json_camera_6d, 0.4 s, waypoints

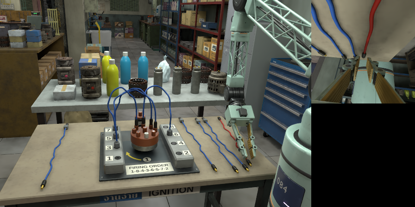R 424 227 1171, 2 82 -57, 100 1 6, 25. Base. Camera 655, 3 -94 -35
{"arm": {"position": [0.424, 0.227, 1.171], "rotation": [-0.051, 0.570, 0.820, 0.998, 0.010, 0.056], "gripper": 0.025}, "base": [0.000, 0.000, 0.000]}

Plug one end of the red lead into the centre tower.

{"arm": {"position": [0.424, 0.241, 1.177], "rotation": [-0.051, 0.564, 0.824, 0.998, 0.011, 0.055], "gripper": 0.025}, "base": [0.000, 0.000, 0.000]}
